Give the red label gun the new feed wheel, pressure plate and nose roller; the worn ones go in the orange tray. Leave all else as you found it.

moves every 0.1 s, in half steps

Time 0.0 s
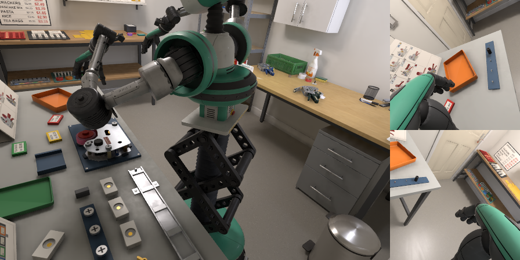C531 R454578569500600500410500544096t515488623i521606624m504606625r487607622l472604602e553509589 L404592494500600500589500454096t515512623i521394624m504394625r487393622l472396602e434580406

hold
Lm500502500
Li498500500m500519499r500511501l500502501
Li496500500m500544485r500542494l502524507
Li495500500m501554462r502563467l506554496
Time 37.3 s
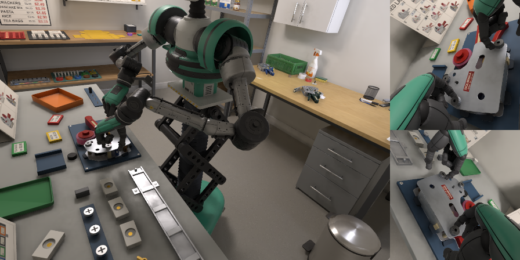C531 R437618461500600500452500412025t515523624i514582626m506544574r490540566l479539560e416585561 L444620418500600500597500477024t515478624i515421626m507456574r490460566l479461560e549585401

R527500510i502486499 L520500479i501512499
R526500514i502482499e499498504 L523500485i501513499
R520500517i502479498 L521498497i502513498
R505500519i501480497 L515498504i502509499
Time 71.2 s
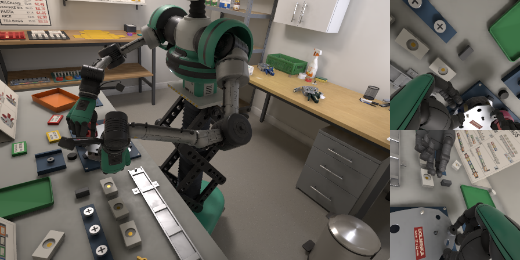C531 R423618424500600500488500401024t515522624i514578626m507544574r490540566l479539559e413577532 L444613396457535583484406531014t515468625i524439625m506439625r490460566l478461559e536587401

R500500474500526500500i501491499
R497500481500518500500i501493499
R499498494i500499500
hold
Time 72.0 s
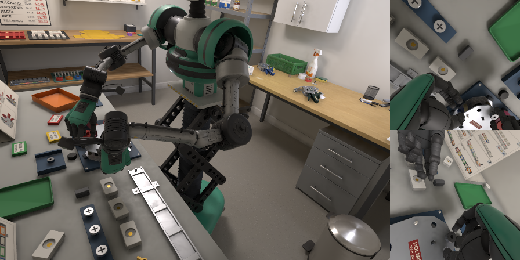C531 R423618420500600500476500403019t515522624i515569626m507543574r490540566l479539559e414577529 L444613396457535583484406531014t515468625i524439625m506439625r490460566l478461559e536587401

R503500496t500511501i500493500
Rt500505500i500496499
Rt500508497i501491497m500500497r500500498l500501498
Rt501511496i502487496r500500497l501500497
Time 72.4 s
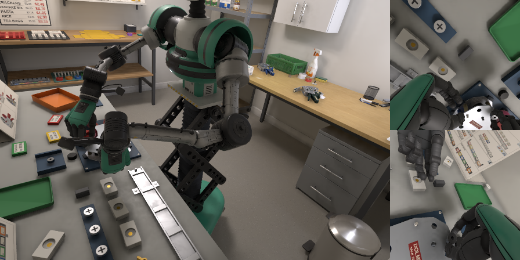C531 R424618420500600500476500403007t515531623i516563625m507544572r490540565l479539558e414577528 L444613396457535583484406531014t515468625i524439625m506439625r490460566l478461559e536587401

Ri502487496m500500497r500500497l501500497
Rt501510497m500500497r500500497l501500497
Rm500500497r500500497
R500498500500488500500m500500497r500500497l500500498
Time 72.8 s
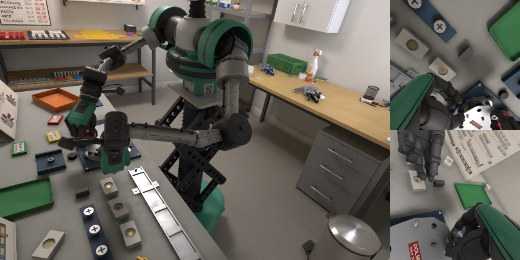C531 R423618420500600500476500403006t516532623i516562625m507544569r490540561l479539555e414577528 L444613396457535583484406531014t515468625i524439625m506439625r490460566l478461559e536587401

R500496500500472500500m500500497r500500497l500500498
R498496500500462500500
R498496500500460500500m500500497r500501498l500501498
R498496500500460500500
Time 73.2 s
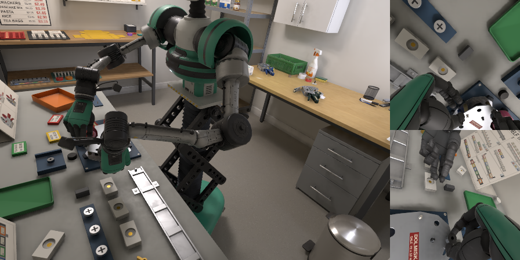C531 R423617420499600501503501400007t515531623i516562625m507544565r491540558l479540552e413576528 L444613396457535583484406531014t515468625i524439625m506439625r490460566l478461559e536587401

R500496500500460500500
R500496500500460498500m500501498r499501499l500501499
R500496500500460498500
R500496500498472498500
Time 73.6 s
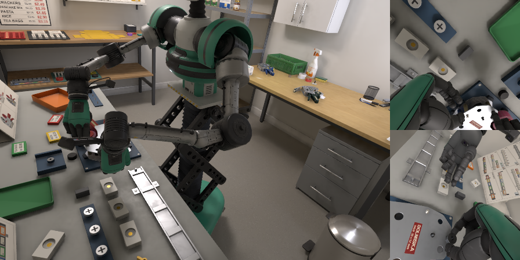C531 R424617419500600501530501405007t515531623i516562625m507545563r490541557l478541551e413574526 L444613396457535583484406531014t515468625i524439625m506439625r490460566l478461559e536587401

R500498500r500501499l500501499
R500500500500498500500
hold
R500498500
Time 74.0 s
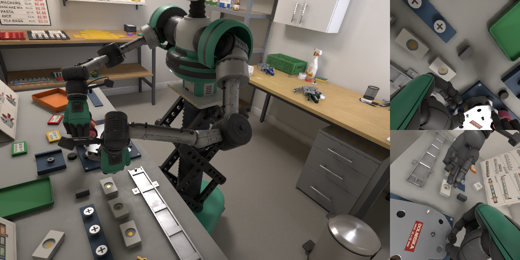C531 R424617419500600500533500406007t515531623i516562625m507545563r490542556l478542550e413574526 L444613396457535583484406531014t515468625i524439625m506439625r490460566l478461559e536587401

R500480502500502500500
R497460504500506500500
R480460527500512500500e479482529
R458476558500516500500
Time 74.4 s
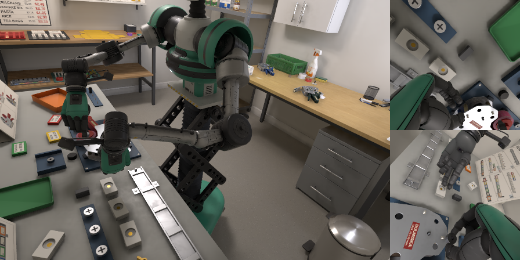C531 R421611423500600500527500404007t515531623i516562625m507545563r490542556l478542550e411572528 L444613396457535583484406531014t515468625i524439625m506439625r490460566l478461559e536587401

R445492582500520500500
R440496588500522500500
R439498590502522500500
R440498588502522500500
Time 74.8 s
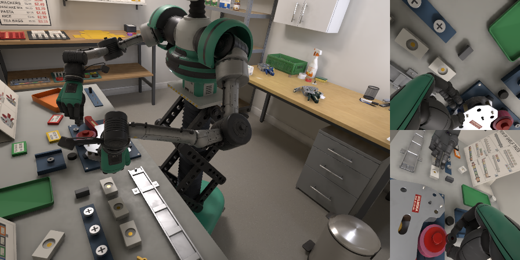C531 R409610441499600500512500401007t515531623i516562625m507545563r490542556l478542550e407572546 L444613396457535583484406531014t515468625i524439625m506439625r490460566l478461559e536588401

R440500588500522500500
R437500589500522498500
R438506587500522498500e503482585
R443516582502522500500
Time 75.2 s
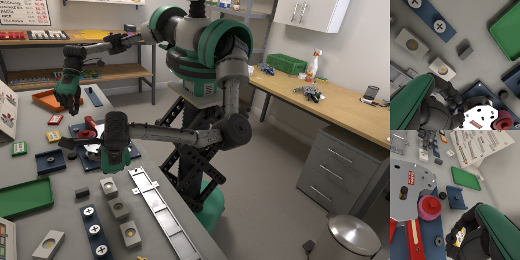C531 R397611459500600500496500400007t515531623i516562625m507545563r490542556l478542550e408570565 L444613396457535583484406531014t515468625i524439625m506439625r490460566l478461559e536588401

R458540560502522500500
R478564535502522500500
R492568513500516500500
R497558504500512500500
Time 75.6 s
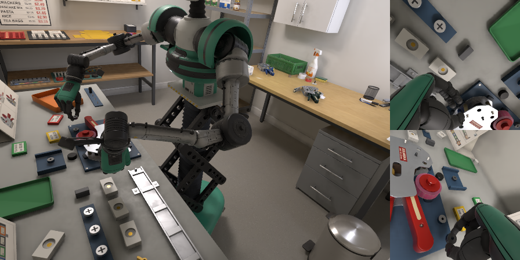C531 R392621465500600500484500401007t515531623i516562625m507545563r490542556l478542550e410571573 L444613396457535583484406531014t515468625i524439625m506439625r490460566l478461559e536588401

R500540500
R502528500
R500514500500500502500
hold
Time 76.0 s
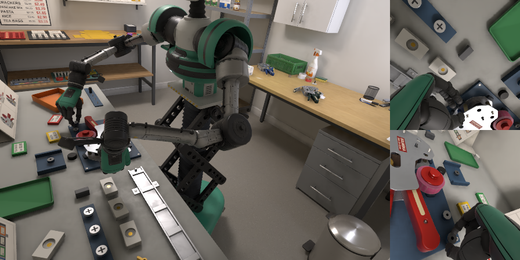C531 R392628465500600500481500402007t515531623i516562625m507545563r490542556l478542550e411573572 L444613396457535583484406531014t515468625i524439625m506439625r490460566l478461559e536588401

hold
R502500500
Rt502509498i501490497r500501500 L500500502
Rt501504499i501496499 L491512517502500502500
R500496500t499500500i500501500r500499500 L482528536504498503500
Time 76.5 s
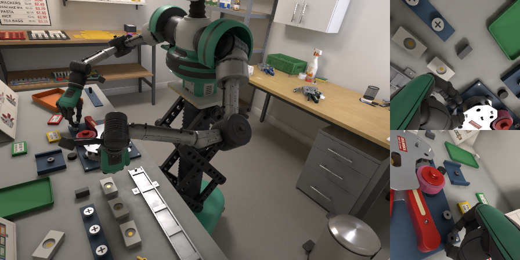C531 R392628465500600500481500402008t516531624i516562625m507545563r490543556l478542550e412574572 L443614398457534584484406530014t515468625i524439625m506439625r490460566l478461559e536588402

Rt499499500r500499500 L476542551506498503500
R500496500t500498500i500501500 L473544555506498503500
R500494500t500498500i500502500 L476540547509498506500
R500490500t500497500i500503500 L481532533511498506500
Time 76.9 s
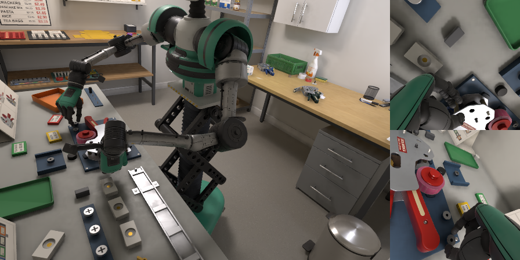C531 R392627465500600500481500402011t515529624i516564625m507545563r490542556l478542550e411573572 L439621408455529584486404526014t515468625i524439625m506439625r490460566l478461559e535593406

R500484500m500500501r500500501l500500501 L486522524509500506500
R500478500t500497500i500503500m500499505r500500503l501497503 L486510522
R500462500500492500500i499503500m500499506r500499503l501498505 L488504522502500502500
R500444500500480500500t500498501m499500506r500499506l500499503 L488500522
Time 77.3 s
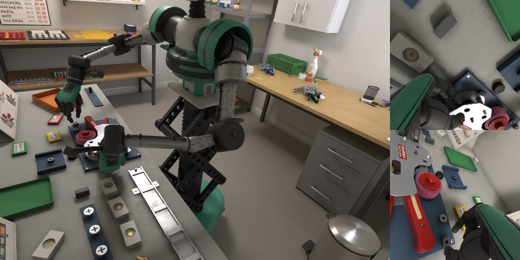C531 R392621465500600500485500401016t515525624i515569625m507544568r490541559l479540554e411572573 L436624413454524586489403521014t515468625i524439625m506439625r490460566l478461559e534596409

R506428499500464500500m499500506l500500505 L491500517
R515422496500450498500m500500505r500499504
R540434492500442498500r500500502l501499504
R564452490500440498500m500500502r500500502l500500502
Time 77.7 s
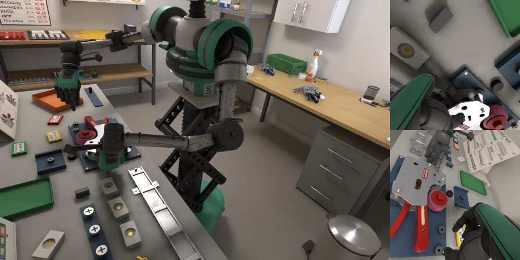C531 R396609465499600500514500401017t515524625i515570625m507544573r490540564l479539559e408568570 L435624415454524586489403521014t515468625i524439625m506439625r490460566l478461559e533596409

R583466489500440498500r500500502l500500501 Lm500499501
R589472488500440498500e491496464
R583478489500446498500
R568482490500456498500
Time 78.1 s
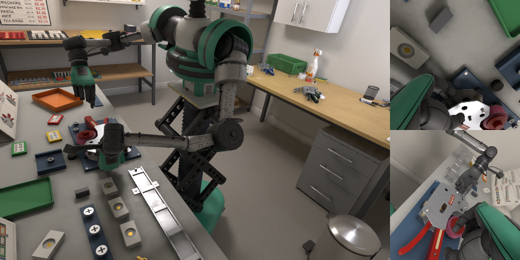C531 R414602462499600500556500417017t515524625i515570625m506543574r490540566l479539560e407567564 L435624415454524586489403521014t515468625i524439625m506439626r490460566l478461559e533596409

R545490495502472498500
hold
hold
R500498500
Lt500497500i500501500m500502500
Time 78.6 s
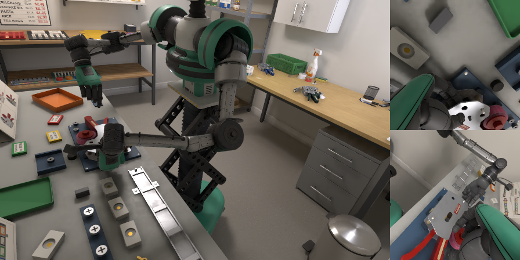C531 R418601462500600501563501422017t515524625i515570625m506543574r490540566l479539560e406567561 L435624415454524586489403521014t515468625i524439625m506439626r490460566l478461559e533596409

Lt500494500i500504500m500505500
Lt500494500i500505500m500506500
Lt500494500i500505500m500506500
R500500500 Lt500494500i500505500m500506500
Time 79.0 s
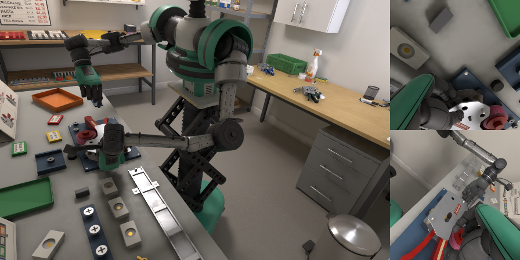C531 R418601462500600501563501422017t515524625i515570625m506543574r490540566l479539560e406567561 L435624415454524586489403521003t515462625i524443625m506444626r490460566l478461559e533596409

Li500505500m500501499
Lt500494498m500504498
Lt502477489i497510495m499512493r500500498l501499499
Lt505462478i495518490m498520488r500500497l501500497
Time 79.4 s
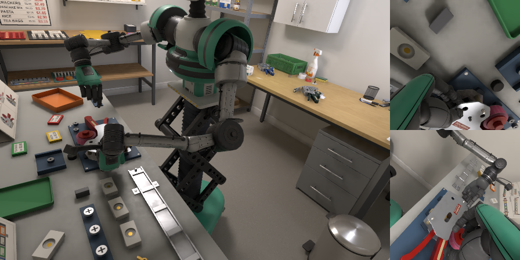C531 R418601462500600501563501422017t515524625i515570625m506543574r490540566l479539560e406567561 L435624415454524586489403521000t515459624i524446626m507446626r490460566l479461559e533596409

Lt507456471i495522487m497523485l501500497
Lt507458473i494522488r500500497
Li493521489r500500497l501500498
Li495522488l500500498
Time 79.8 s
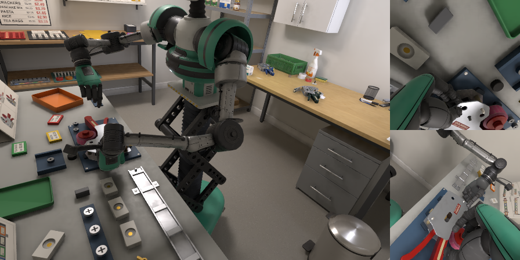C531 R418601462500600501563501422017t515524625i515570625m506543574r490540566l479539560e406567561 L435624415454524586489403521000t515457624i524446625m506446626r491460562l479461555e533596409

L500498500502500498500r500500497l500500498
L500496500507500497500l500500498
L500494500510500498500r499500497l500499498
L500494500514502500500
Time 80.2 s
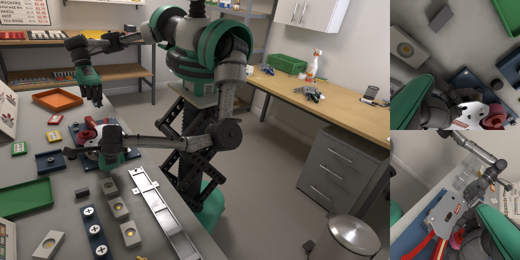C531 R418601462500600501563501422017t515524625i515570625m506543574r490540566l479539560e406567561 L435624415455521586487402517000t515457624i524446625m507446626r490460559l479461553e532596409

L500494500518502501500
L500494500522502501500i495521489m497524485r500499499l500499499
L502494502524502504500
L502496502524500504500
